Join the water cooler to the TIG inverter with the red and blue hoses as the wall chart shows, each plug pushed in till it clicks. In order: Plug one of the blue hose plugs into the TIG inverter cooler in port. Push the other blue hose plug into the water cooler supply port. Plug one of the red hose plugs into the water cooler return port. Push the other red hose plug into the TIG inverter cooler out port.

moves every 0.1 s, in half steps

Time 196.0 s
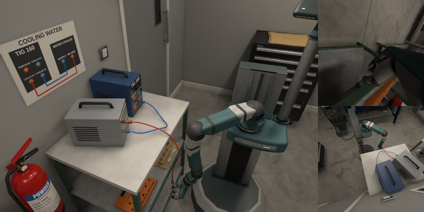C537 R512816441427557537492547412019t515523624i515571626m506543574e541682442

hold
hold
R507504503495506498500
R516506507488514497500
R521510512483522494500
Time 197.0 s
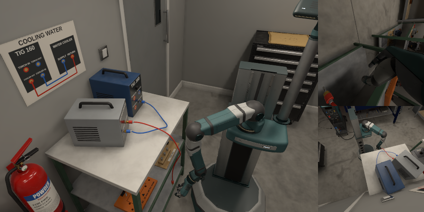C537 R522821446446573542464525410019t515523624i515571626m506543574e541686445

R520510518478530495500
R516510518478530495500
R516510518478530495500
R516510518478530495500
R514510517478530495500
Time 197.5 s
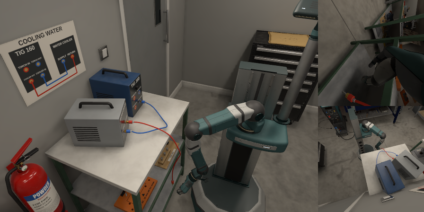C537 R527823450460583539443510419019t515523624i515571626m506543574e540689449

R513510519478530495500
R513508519479530497500
R512508518479530497500
R509508519479530497500
R508508521479530497500
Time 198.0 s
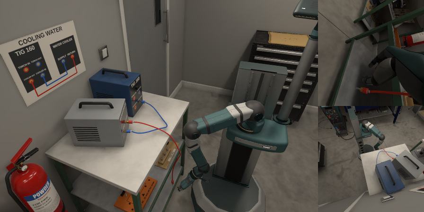C537 R530826455473591530422498437019t515523624i515571626m506543574e539692455

R508508521477530496500
R508508521477532496500
R506508520479530497500
R506508520478530499500
R506506520478530499500
